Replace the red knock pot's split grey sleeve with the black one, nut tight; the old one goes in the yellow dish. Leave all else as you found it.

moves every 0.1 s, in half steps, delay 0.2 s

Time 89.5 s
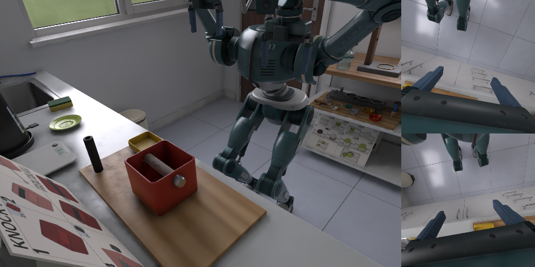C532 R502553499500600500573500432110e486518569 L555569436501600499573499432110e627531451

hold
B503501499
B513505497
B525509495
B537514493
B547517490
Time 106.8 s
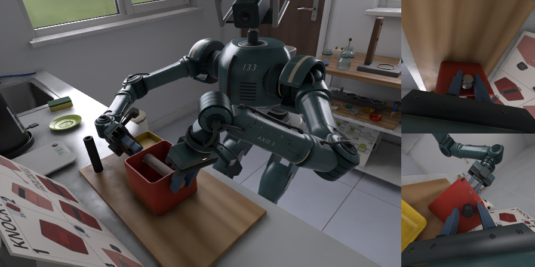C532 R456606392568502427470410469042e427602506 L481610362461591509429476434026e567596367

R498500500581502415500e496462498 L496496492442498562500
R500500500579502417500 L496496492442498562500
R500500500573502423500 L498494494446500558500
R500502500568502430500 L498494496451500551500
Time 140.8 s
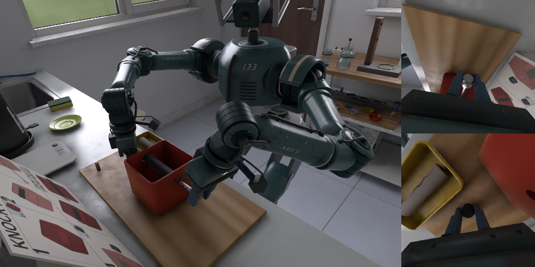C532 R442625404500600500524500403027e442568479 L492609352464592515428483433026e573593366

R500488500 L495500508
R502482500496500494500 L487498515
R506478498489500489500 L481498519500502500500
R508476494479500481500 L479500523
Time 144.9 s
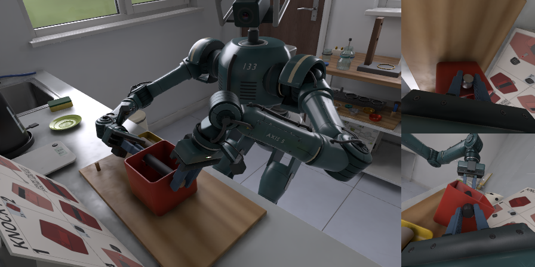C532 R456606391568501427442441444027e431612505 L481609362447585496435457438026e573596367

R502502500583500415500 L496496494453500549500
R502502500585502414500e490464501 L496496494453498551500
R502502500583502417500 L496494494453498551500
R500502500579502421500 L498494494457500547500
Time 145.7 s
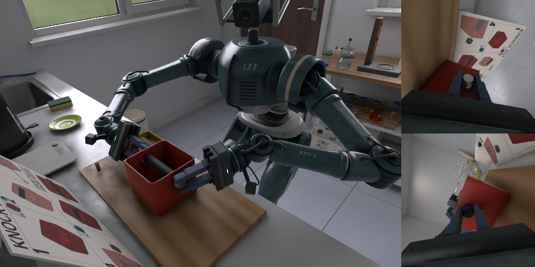C532 R456606391569502428462586466027e427599505 L480607362408512462491401491026e603612375

R500502500451500553500 L498504498528500468500
R500500500431498575500 L500506500539500455500
R498500500423498581500 L502508502545500451500
R498498500419498585500e506528500 L502508504549500449500
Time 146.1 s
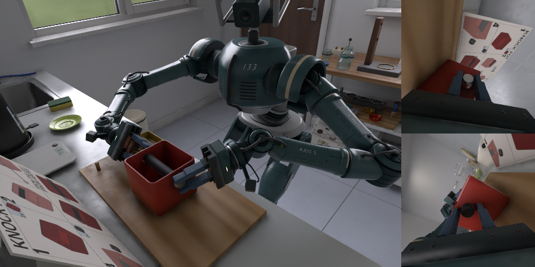C532 R456606391569502427447570452042e427600505 L480607361411527463479404481026e602609374

R498500500419498583500 L502506504549500451500
R500498500417498585500 L502506506551502449500
R500500500417498585500e510528497 L502506506549502449500
R500500500417496585500 L504504508549500451500
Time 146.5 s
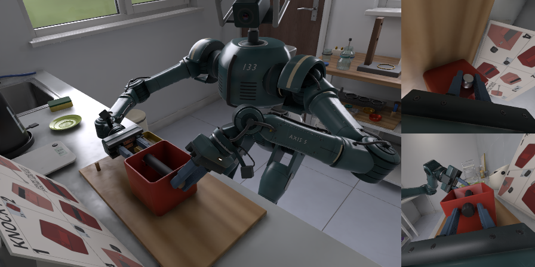C532 R456606391569503427427502431042e429606505 L480608361426564477451426454026e590600368

R498500500419498585500 L504504508547500451500
R498500500432498570480 L504502506540500459500
R500500500464498536500 L502500504521500479500
R502500500506500494500 L500500500496500504500
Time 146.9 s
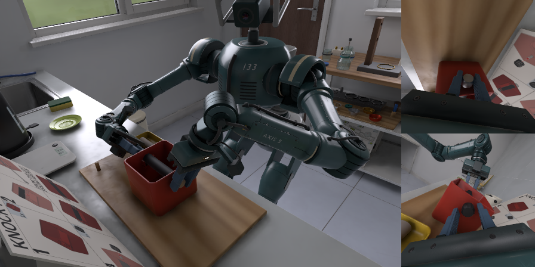C532 R456606392569503427459419459042e431613505 L481609363460591509429475434026e571594367

R502498500547502451500 L498500496472498530500
R502500500573502425500e486468505 L496500494457498547500
R502500500583502415500 L496498494451498551500
R502500500583502415493 L496498494451498551500
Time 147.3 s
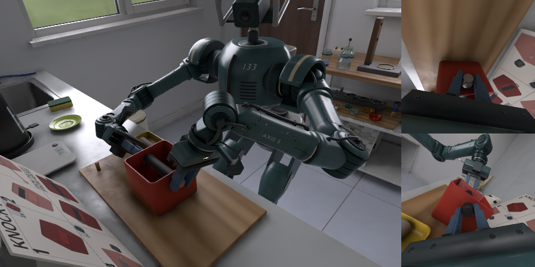C532 R456606391569502427448431449027e431613504 L481609363452588502432464436026e571594367

R500500500583502415500 L496496494451500551500
R500500500583504415500e488464503 L498496494451500551500
R500500500583504415504 L498496494451500551500
R500502500579504419500 L500494494453498549500
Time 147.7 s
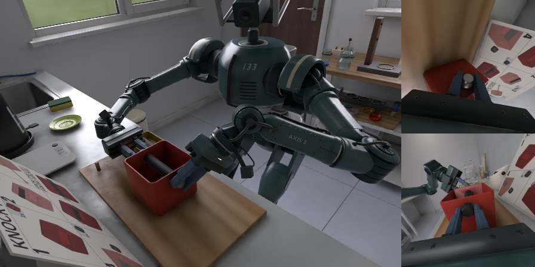C532 R456606391569502428428501431027e429607505 L480608362426563477451426453026e590601368

R498502498575502423500 L500494496457498545500
R498502498568502432500 L500494496460500541500
R498502500542502459500 L500496498476500526500
R498502500511502489515 L500498500492500506500
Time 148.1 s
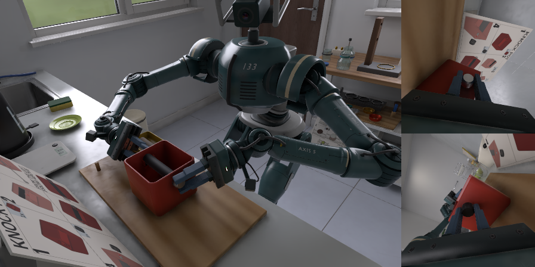C532 R456606391569502428451575455027e427600505 L480607362410522462483403483026e602609374

R498502500476502528500e498500504 L500502498515500483500
R500500500448500557500 L500504500532500466500
R500498500430498573500 L502506500541500457500
R500500500421496581500 L502508502547500451500
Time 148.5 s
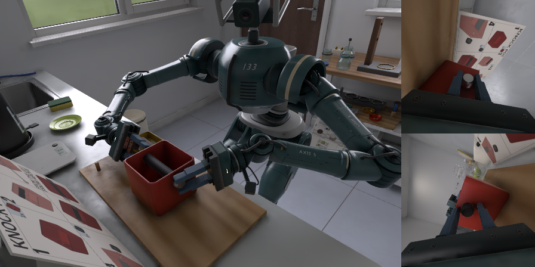C532 R456606391569503427454579460042e427599505 L480607361409519462485402486026e603611375

R500500500419498585500 L502508504549502449500
R500500500417498585500e508528499 L502508506549502449500
R500500500417498585500 L503506508549500451500
R500500498419498585500 L503506508549500451500
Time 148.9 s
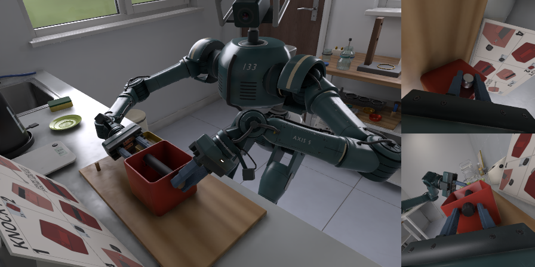C532 R456606392569503427427509432042e428605505 L480608361424561476453424456026e594600369

R500500500419498585500 L504504506549500449500
R498500500419496585479 L504504506549500449500
R498500500438498564500e508518497 L504502506536500464500
R502500500472500530500 L502500504515500485500
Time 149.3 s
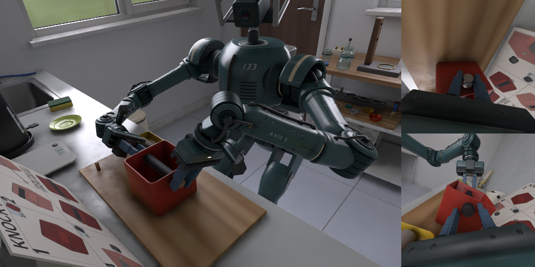C532 R456606391569503427450429450042e431612505 L481609362454589503431467435026e576594366

R504500500515500485500 L500500500491500511500
R504500500553500445500 L498500496468500534500
R504500500575502421500 L496500494455498549500
R502498500583502415493 L496498494453498551500
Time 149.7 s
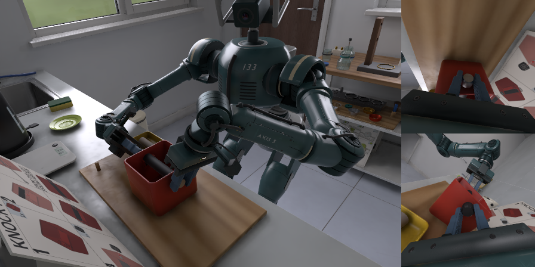C532 R455606391568503427462416462027e431613505 L481609363462592511429478433026e568592367

R502500500585502412504e486462503 L496498494451498551500
R502500498585502412500 L496498494451498551500
R502500500583502415500 L498496494451500551500
R502500500583502415500 L498496494451500551500
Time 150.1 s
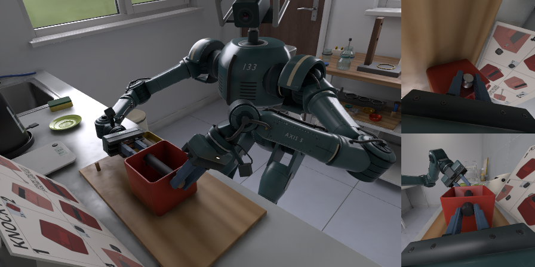C532 R456606391569502427428494431027e429608505 L480608362428566479449429451026e587599367

R500500498579502419500 L498496494455500547500
R498502498571502425500 L500494496459500543500
R498502498562504436500e494470500 L500494498462500536500e521544523
R498502498538504464500 L500496498477500521500
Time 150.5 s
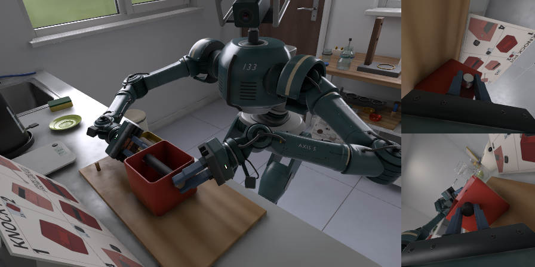C532 R456606391569502428444564448027e428601505 L480607361412530464477406477026e601606372

R498500498508502496515 L500500498496500504500
R498500500472500530500 L500502498515500483500
R498500500445500556500 L500504500530500466500
R500502500432498570500 L500506500539500457500
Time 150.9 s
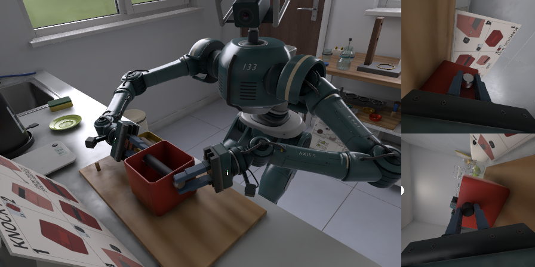C532 R456606391569502428465589470027e427598505 L479607362408509461493401493026e604611375

R500500498427498577500 L502508502545500455500
R500500498423498581500e508528499 L502508504547500453500
R498500500421498583500 L502508504549500451500
R500500500419498585500 L504506506549500449500
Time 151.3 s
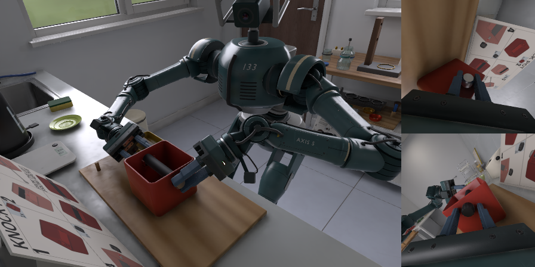C532 R456606391569502428431531435042e428604505 L480608361419550470461415464026e598601370

R500502500417498585500e510530499 L504506506549502449500
R500500500417498585500 L504506506549500449500
R498498500419498585500 L504504506547500451500
R498500502438498566500 L502502506536500462500
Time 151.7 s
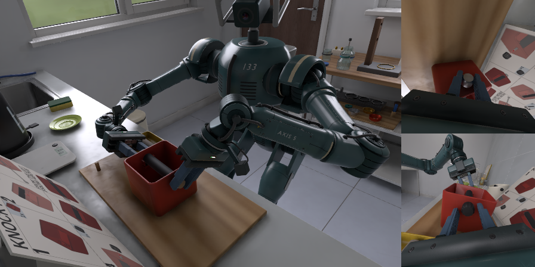C532 R456606391569503427439447441042e430610505 L481609362445583495435454440026e582594366

R500500502468498532500 L502502504519500481500
hold
hold
hold
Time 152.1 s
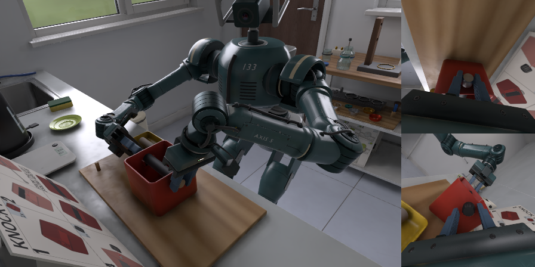C532 R456606392569502427468412467042e432615504 L481609363465593514428483433026e567590367

R502500498500500500479
R502500498506500494500 L500500502496500504500
R502500500534502466500e492484503 L498502498479500523500
R500500500564502434500 L498500496463500542500
R500500500581502417500 L498500494453498551500
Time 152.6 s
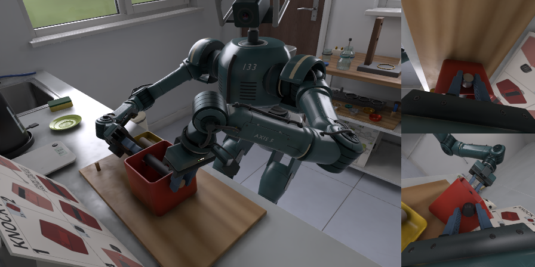C532 R456606391569502428466413465030e432615504 L481609363464593513428482433026e567590367

R500502500583502415500e486466505 L496500494451498551500
R500502500583502415493 L496498494451498551500
R500502500583502415504 L498498494451498551500
R500502500581502417500 L497498492451500551500
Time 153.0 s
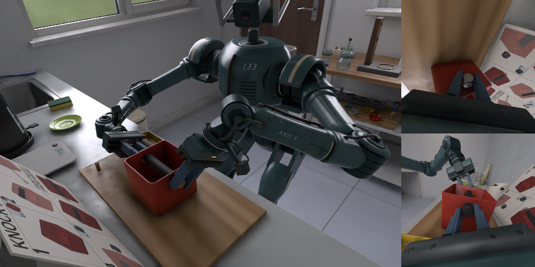C532 R456606391569502428431470434027e430609505 L480608362436575487442440445026e585596367

R500502500581504417500 L500496494453500551500
R500502500575504423500e490464503 L500496494457498547500
R498502500568502432500 L500494496460498541500
R496502500555502444500 L502496498468500532500
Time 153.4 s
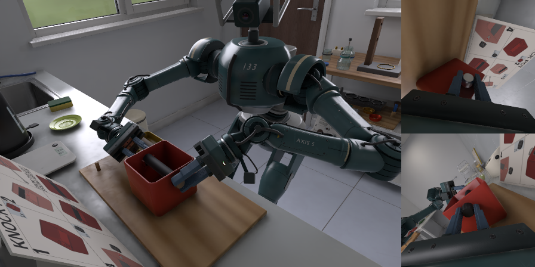C532 R456606391569502428438553443027e428603505 L480607362414537466471408472026e600602371

R496502500530502470500 L502498498481500519500
R496502500500502502515 L502500498500500500500
R496502500466500536500 L502502498519500479500
R498502500444498562500 L502506500532500464500
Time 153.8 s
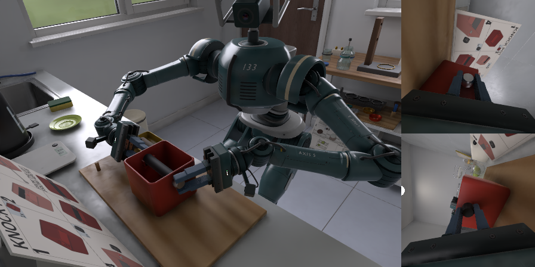C532 R456606391569502428467589470027e427598505 L479607362408508461494400493026e604611375

R500500498431498575500 L502506500541500457500
R500498498425498577500e506524500 L502508502545500453500
R500500500421498581500 L504508504547500451500
R500500500419498583500 L504508506547500451500
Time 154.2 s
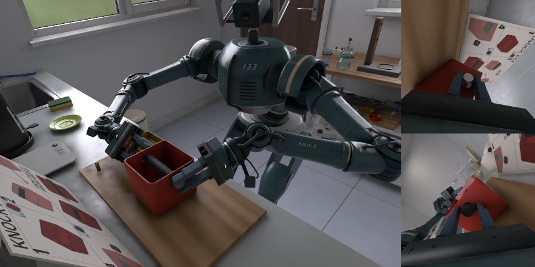C532 R456606391569503428443563448042e428602505 L479607361412531464476406477026e600602371

R500500500419498585500 L504506506547502451500
R500500498417498587500 L504506506549502449500
R500500500417498585500e510526495 L504506506549500449500
R498500500421498583479 L504504508547500451500
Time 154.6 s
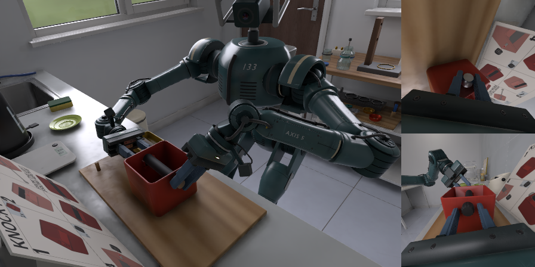C532 R456606391569503427430474433042e430609505 L480608362435574485442439446026e586595367

R500498500442498560500 L504502506534500466500
R502500500476498526500 L502502504515500485500
R502500500519500481500 L500502500489500513500
R502500500556502440500 L498502498466498536500
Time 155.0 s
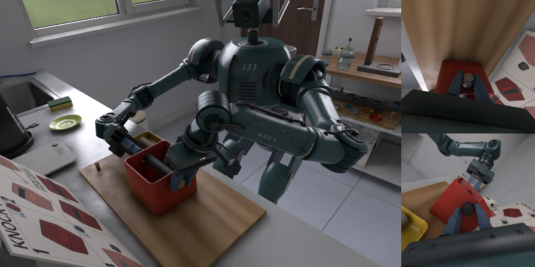C532 R456606391568503427462416462033e432614504 L481609363462592511429478433026e568589366

R502500500577502419500 L496500496453498549500e594526500
R502500500583500415493 L496500494453498551500
R502500500583502415504 L496500494451498551500
R502502500585502414500 L496498494449500553500
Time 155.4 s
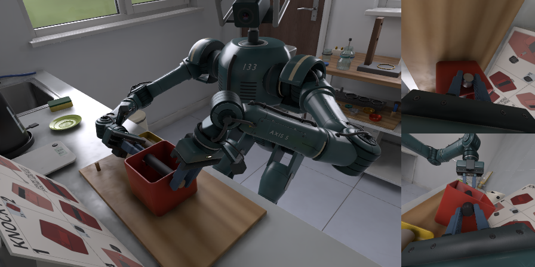C532 R456606391568502427445436446027e431611505 L481609362449586499433460437026e579593366

R502500498581502417500e488462501 L498498494451500551500
R502500498579502417500 L498496494453500551500
R500502498575502423500 L498496496455500547500e544548523
R500502500572502427500 L500496496459500543500
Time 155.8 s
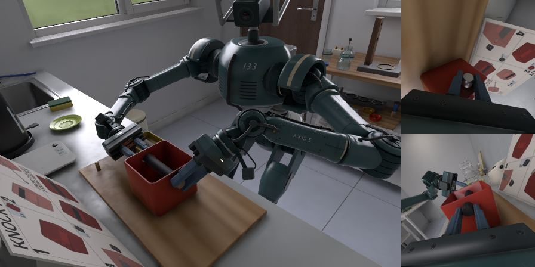C532 R456606391569502427428518433027e428604505 L480608362422556473457420459026e596599369

R498502500562502438500 L500496498464500536500
R498502498538502462500 L502498500477500523500
R498502498508502494515 L502500500494500504500
R498502498472500530500 L500502500515500481500
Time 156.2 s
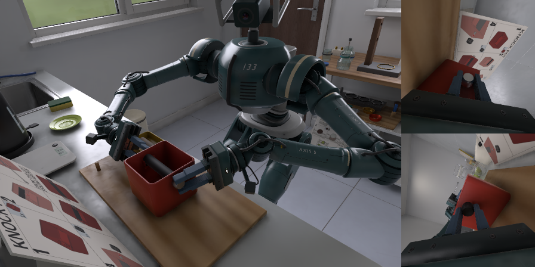C532 R456606391569502428457582462027e427599505 L479607361409517462487402487026e603609374

R498502498447500555500e502516502 L502504500530500466500
R500500500432498570500 L502506502540500459500
R500498500427498579500 L502508502543500455500
R500500498423498581500 L504508504545500453500
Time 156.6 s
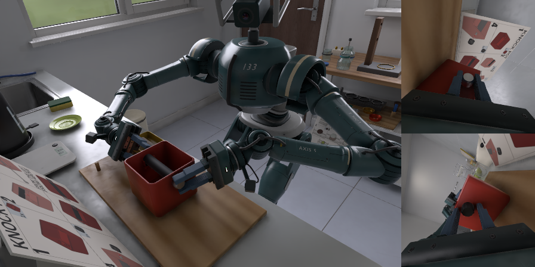C532 R456606391569502428454579459040e427600505 L479607361410520462484402485026e602605372

R500500498419498583500 L504508506549502451500
R500502500419498585500e508526497 L504508506549502449500
R500500500419498585500 L504506508549500449500
R500500500417496585500 L504506508549500449500
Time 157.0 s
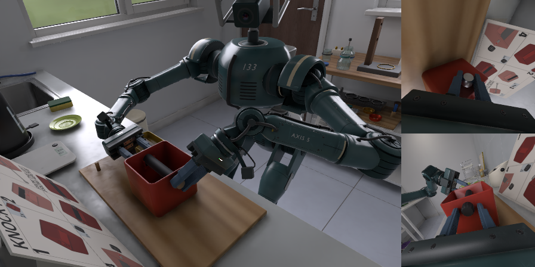C532 R456606391569503427428510432042e429607505 L480608361424560475454423457026e591597368

R498500500417496585500 L504506508549500451500
R498500500436498566474 L504504508538500462500
R500500500468500534500 L502502506519500481500
R502500500498500502500 L498502500493500510500
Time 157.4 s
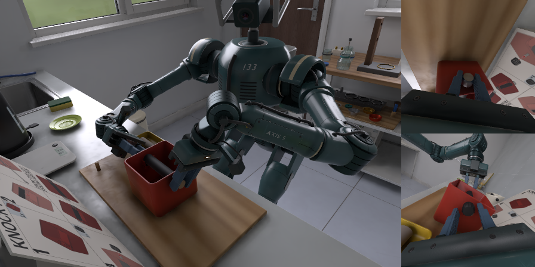C532 R456606391569502428455423455042e432613504 L481609362457590506430471435026e572591366

R502500500515500485500 L496502496464498540500
R502500500523500477500 L494502494446498560500
R504500500524500474500e492484503 L494500492440498566500
R504500500524500474500 L494500492442498562500
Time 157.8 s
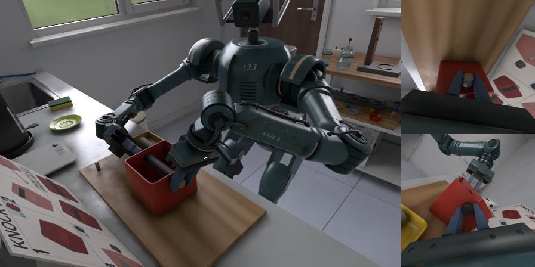C532 R456606391569503427463415462027e432614504 L481609362453588503431466436026e574592366

R502500500523500477500 L496498492446498558500
R502500500523500477500 L498496494447498555500
R502500500521500479500 L498496496453498549500
R502500500519500481500 L500494498457498545500e534556526
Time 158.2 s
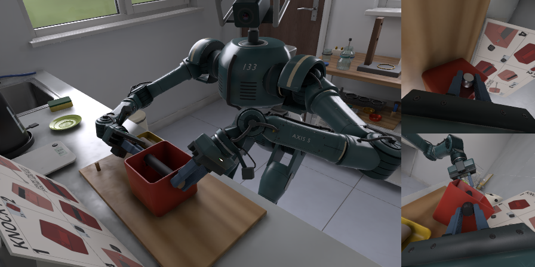C532 R456606391568502427449430450026e431612504 L480608362420553472459418461026e595599369

R502500500521498479500 L500496498462500540500
R502500500540500461500 L502498500476500526500
R502500500558500440500
R502500500568500430500
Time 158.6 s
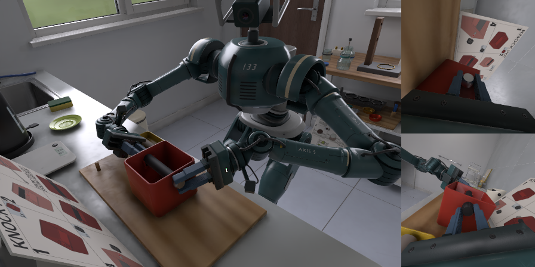C532 R456606391568502427439446442026e431611505 L479607361409513461490401490027e603610374

R502500500571500425500
R500500500573500425500e490466501
R500502498573502425500
R500502498573502425500
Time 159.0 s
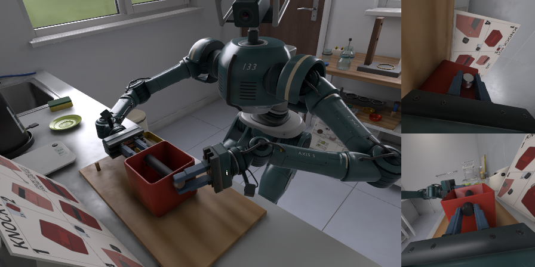C532 R456606391569502427427508432028e429607505 L479606361408509461493400494026e603612375

R500502500568500430500
R500502498543500455500
hold
hold
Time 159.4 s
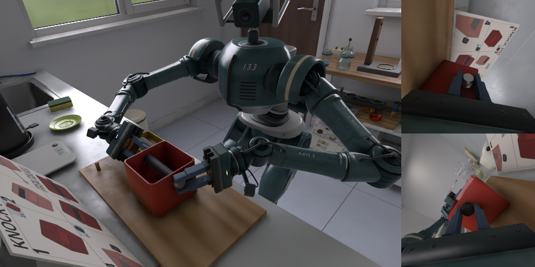C532 R456606391569502428449573454028e427601505 L479606361409509461493400494026e603612375

hold
R500502498528502470500
R500502498556502440500e496470498
R500502498570502429500
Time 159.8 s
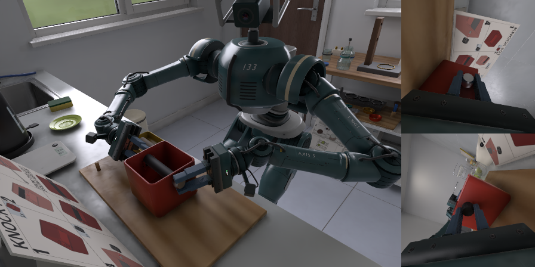C532 R456606391569502428455580460026e427600505 L479606361409509460493400494026e603612375

R498502498568502432500
R498504498543502457500
R498504498519502485500
hold
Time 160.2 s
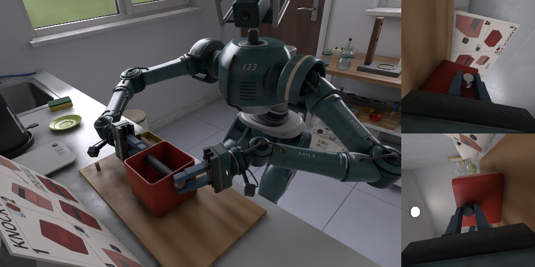C532 R456606391569502428492599494027e427594504 L479606361409509461493400494026e603612375

hold
L500500498
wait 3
R500506500504500500510 L500502500500500500510
R500506500504500500508 L500502500500500500509
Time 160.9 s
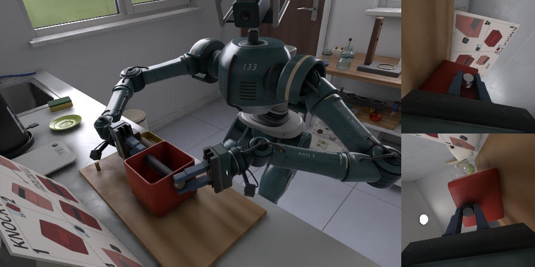C532 R456605391569502427504600506027e427593504 L479606361408509461493400494026e603612375

hold
R500498500 L500496502
R500498500500500500525 L500496502500500500525
R496500502 L504498498
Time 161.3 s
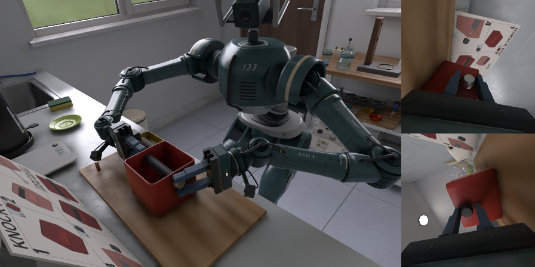C532 R456606391569503427504600508035e426593504 L479607361409509460493400494035e603612375

R492500506 L510500495
R487498515 L519498487498502502500
R481492521 L527494476
R476476526 L536486468500500500500
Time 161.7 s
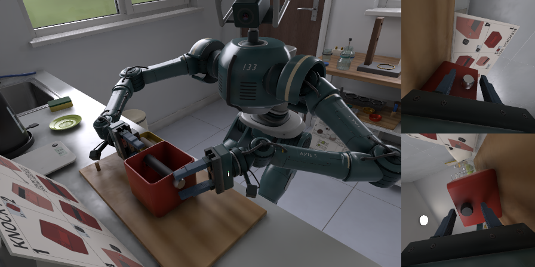C532 R455606392569503427505600508057e426593505 L480607361409509460493400493056e604611375

R474458528 L544474463
R478440525 L548466465
R483432519 L544462469
R489442513 L533468476
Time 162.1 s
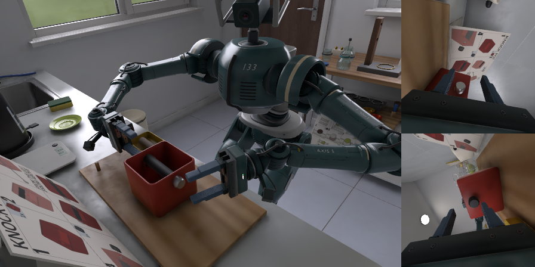C532 R450600398569503427505600508060e425590510 L489603353408508461494400494060e613604377

R492462506 L521480485
R494480502 L509490491
hold
hold
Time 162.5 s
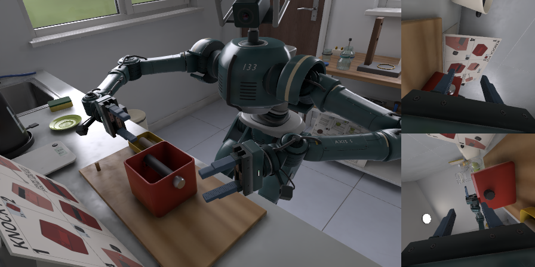C532 R448590400569503427505600508060e424584513 L495597349408508461493400494060e620595379

hold
hold
hold
hold
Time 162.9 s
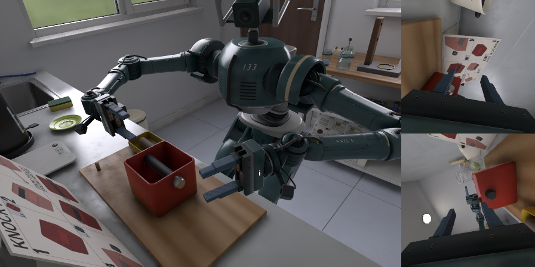C532 R448589400569503427505600508060e424584513 L495597349408508461494400494060e620595379

hold
hold
hold
hold
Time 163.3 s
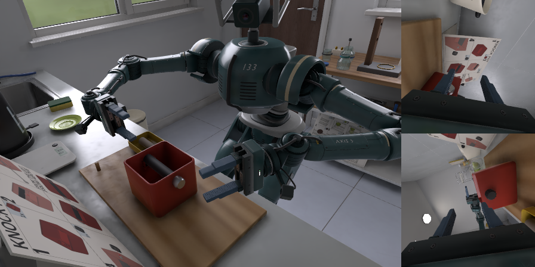C532 R448589400569503427505600508060e424584513 L495597349408508461493400494060e620595379

done
